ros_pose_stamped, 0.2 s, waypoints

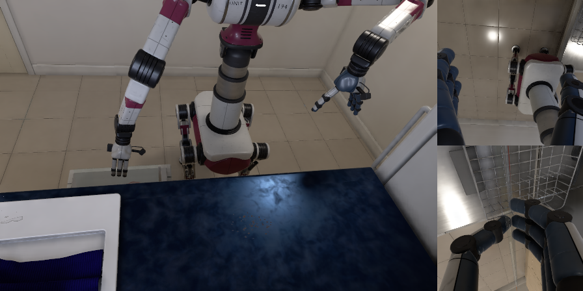R 343 -528 575, 36 -18 -92, 93 0 36, 0, tips 0 -7 144, 23 8 146, 0 8 145, -23 8 146. L 458 248 1032, 0 0 -100, 0 -100 0, 126, tips 0 76 145, 23 -74 147, 0 -74 147, -23 -74 147. Camera 1125 -374 1625, -64 22 -74, 18 97 14
right_pose: {position: {x: 0.3433, y: -0.5275, z: 0.5754}, orientation: {x: 0.705, y: 0.679, z: 0.070, w: 0.191}}
right_gripper: {position: 0.0000}
right_thumb: {thumb_x: 0.0000, thumb_y: -0.0074, thumb_z: 0.1436}
right_index: {index_x: 0.0230, index_y: 0.0080, index_z: 0.1460}
right_middle: {middle_x: 0.0000, middle_y: 0.0082, middle_z: 0.1454}
right_ring: {ring_x: -0.0230, ring_y: 0.0082, ring_z: 0.1461}
left_pose: {position: {x: 0.4581, y: 0.2483, z: 1.0319}, orientation: {x: -1.000, y: 0.000, z: 0.000, w: 0.000}}
left_gripper: {position: 0.1261}
left_thumb: {thumb_x: 0.0000, thumb_y: 0.0757, thumb_z: 0.1449}
left_index: {index_x: 0.0230, index_y: -0.0741, index_z: 0.1465}
left_middle: {middle_x: 0.0000, middle_y: -0.0741, middle_z: 0.1465}
left_ring: {ring_x: -0.0230, ring_y: -0.0741, ring_z: 0.1465}

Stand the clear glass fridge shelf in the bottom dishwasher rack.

right_pose: {position: {x: 0.3415, y: -0.5271, z: 0.5759}, orientation: {x: 0.705, y: 0.680, z: 0.068, w: 0.191}}
right_thumb: {thumb_x: 0.0000, thumb_y: 0.0071, thumb_z: 0.1361}
right_index: {index_x: 0.0230, index_y: 0.0005, index_z: 0.1430}
right_middle: {middle_x: 0.0000, middle_y: 0.0012, middle_z: 0.1429}
right_ring: {ring_x: -0.0230, ring_y: 0.0007, ring_z: 0.1431}
left_pose: {position: {x: 0.4580, y: 0.2489, z: 1.0319}, orientation: {x: -1.000, y: 0.000, z: 0.000, w: 0.000}}
